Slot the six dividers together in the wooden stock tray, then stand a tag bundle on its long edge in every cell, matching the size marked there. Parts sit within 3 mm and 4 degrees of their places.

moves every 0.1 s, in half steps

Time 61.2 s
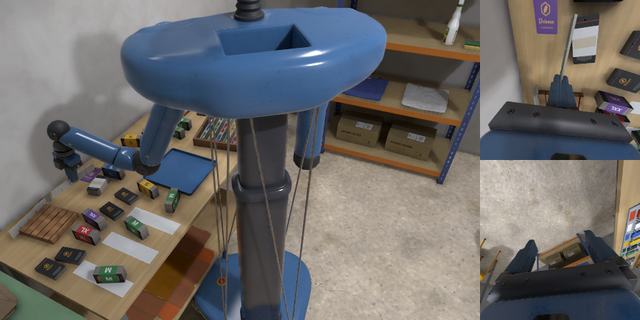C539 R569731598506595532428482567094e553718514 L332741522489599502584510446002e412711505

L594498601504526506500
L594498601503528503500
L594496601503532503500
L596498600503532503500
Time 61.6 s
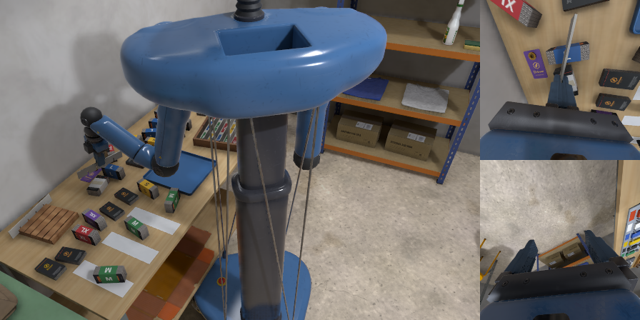C539 R569731598506595532428482567094e553718514 L350740541486599506572514432002e426715507

L599498599504532501500
L600498597504534500500
L601496595503534499500
L603498594503534499500
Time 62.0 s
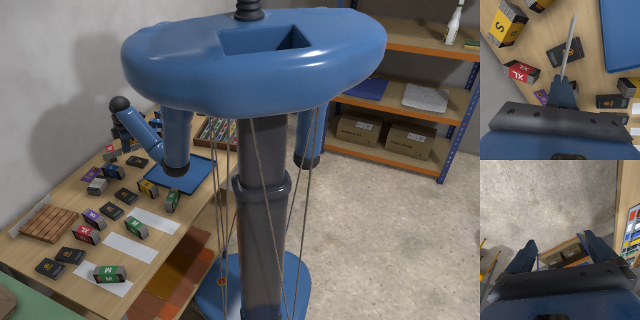C539 R569731598506595532428482567094e553718514 L375739564486598512550517415002e435717508

L603498594503534499500
L606496593501534498500
L606496591501534498500
L606498591501534496500
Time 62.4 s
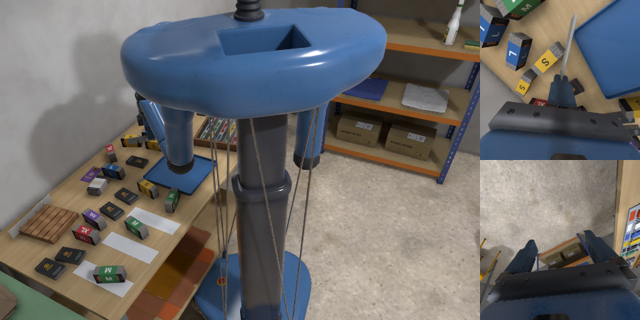C539 R569731598506595532428482567094e553718514 L395739581490598515530517406002e438716512

L609498590501534496500
L610496588501532498500
L611496584499530497500
L612496582497530497500
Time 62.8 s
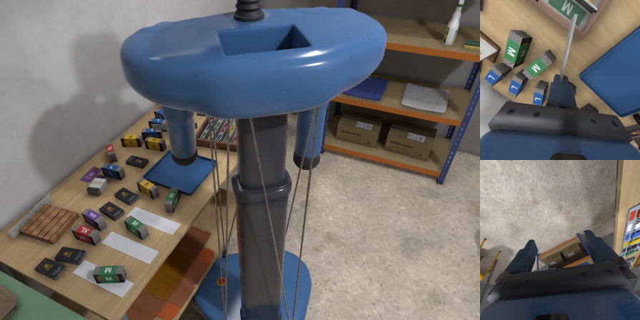C539 R569731598506595532428482567094e553718514 L422738602495599516504516401002e441714523

L612496582497528497500
L614496581494526498500
L615498579493524497500
L614496576490522498500
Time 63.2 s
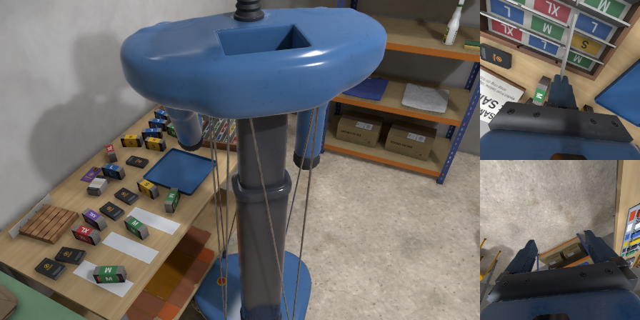C539 R569731598506595532428482567094e553718514 L447737619499599512485511402002e447708538

L613496574489520500500
L605498567489518500500
L592504555489514500500
L571512543492508499500
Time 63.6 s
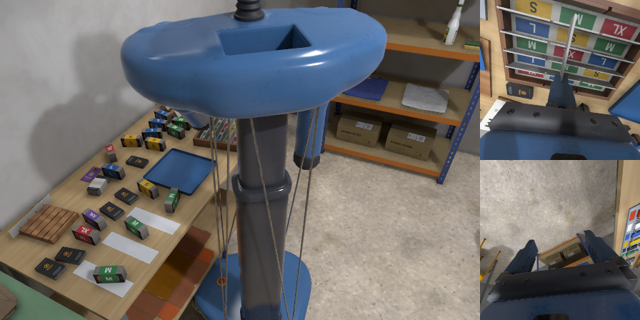C539 R569731598506595532428482567094e553718514 L469737633500600502472502404002e456697555

L554518532494504500500
L536526523
L521528512
L510522506
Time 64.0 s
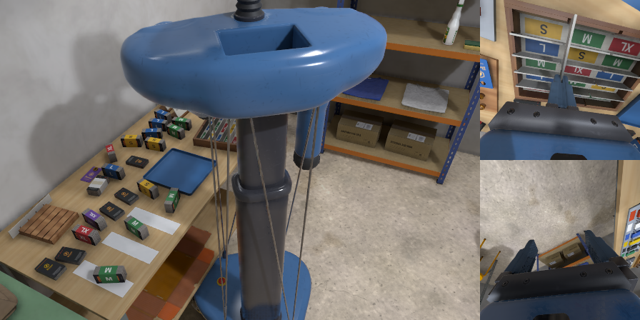C539 R569731598506595532428482567094e553718514 L477742638500600499471499404002e461690561

L504514501
L500506500
hold
hold
hold
